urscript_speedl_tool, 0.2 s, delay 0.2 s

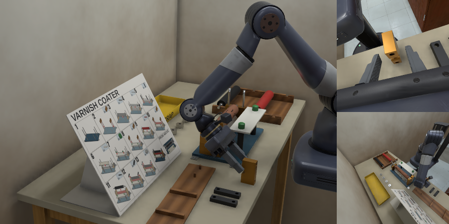R 232 652 1236, 68 65 -34, -44 -1 -90, 50. Base. Camera 705, 1 37 93, 100 -2 0

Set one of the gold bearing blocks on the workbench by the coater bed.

speedl(in_tool([0.002, -0.001, 0.046, 0.00, 0.00, 0.00]), a=5)
rq_move(138)
set_base([0.000, 0.000, 0.00])
